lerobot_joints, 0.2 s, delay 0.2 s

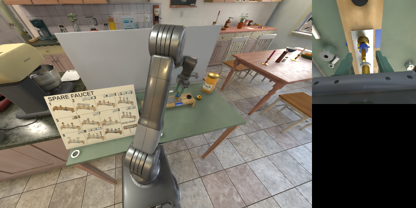R joints 36 41 70 10 77 -130, 476 -333 155, 0 21 -98, -100 -1 0, 53. Torso joints 540. Base. Head -14 46. Camera -90 -21 662, 68 -16 -72, -24 -97 0
{"j1.pos": 35.9, "j2.pos": 40.7, "j3.pos": 69.9, "j4.pos": 10.0, "j5.pos": 76.8, "j6.pos": -129.6, "grip.pos": 48, "t1.pos": 540.1, "forward.pos": 0.0, "left.pos": 0.0, "turn_left.pos": 0.0, "pan.pos": -13.7, "tilt.pos": 45.7}

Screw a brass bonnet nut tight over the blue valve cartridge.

{"j1.pos": 36.8, "j2.pos": 40.4, "j3.pos": 65.7, "j4.pos": 9.1, "j5.pos": 81.1, "j6.pos": -130.4, "grip.pos": 48, "t1.pos": 540.1, "forward.pos": -0.1, "left.pos": 0.0, "turn_left.pos": 0.0, "pan.pos": -13.7, "tilt.pos": 45.7}
